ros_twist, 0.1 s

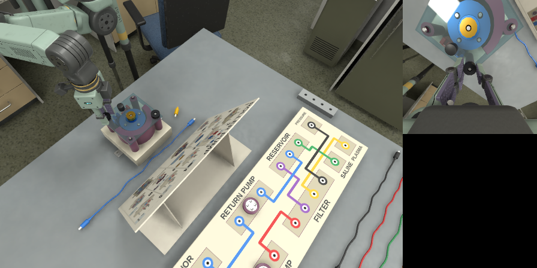R 603 -254 138, 0 -1 -100, 71 -71 0, 26. Base. Camera 1075 -373 783, -30 37 -88, 74 67 3

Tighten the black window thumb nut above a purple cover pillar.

twist: {linear: {x: 0.000, y: 0.000, z: 0.000}, angular: {x: 0.00, y: 0.00, z: 0.00}}
gripper: {position: 0.041}
cmd_vel: {linear: {x: 0.000, y: 0.000}, angular: {z: 0.00}}
